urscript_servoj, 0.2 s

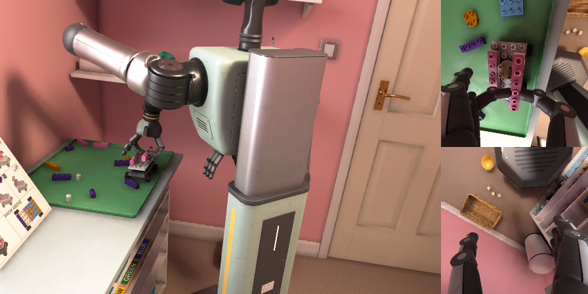R joints -14 2 -14 128 -3 -115 -73, 348 -158 8, 0 0 -100, 0 100 0, 126, tips 0 -75 145, 23 74 147, 0 74 147, -23 74 147. L joints 104 29 -119 124 -70 -6 -129, 423 154 96, 8 9 -99, -64 -76 -11, 10, tips 0 16 129, 23 -78 145, 0 -12 130, -23 -78 145. Torso joints 670. Base. Camera -818 646 716, 76 -51 -39, -52 -85 9
servoj([-0.2381, 0.0338, -0.2388, 2.2417, -0.0566, -2.0024, -1.2794]) # right
rq_move(0) # right
set_thumb([0.000, -0.075, 0.145]) # right
set_index([0.023, 0.074, 0.147]) # right
set_middle([0.000, 0.074, 0.147]) # right
set_ring([-0.023, 0.074, 0.147]) # right
servoj([1.8137, 0.5097, -2.0766, 2.1581, -1.2227, -0.1058, -2.2438]) # left
rq_move(235) # left
set_thumb([0.000, 0.016, 0.129]) # left
set_index([0.023, -0.078, 0.145]) # left
set_middle([0.000, -0.012, 0.130]) # left
set_ring([-0.023, -0.078, 0.145]) # left
set_torso([0.670])
set_base([0.000, 0.000, 0.0000])

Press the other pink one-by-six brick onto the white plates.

servoj([-0.2379, 0.0343, -0.2397, 2.2418, -0.0569, -2.0028, -1.2780]) # right
servoj([1.8033, 0.5495, -2.0733, 2.1615, -1.1928, -0.0981, -2.2805]) # left
rq_move(255) # left
set_thumb([0.000, 0.000, 0.119]) # left
set_index([0.023, -0.078, 0.146]) # left
set_middle([0.000, 0.012, 0.114]) # left
set_base([0.000, 0.000, -0.0001])
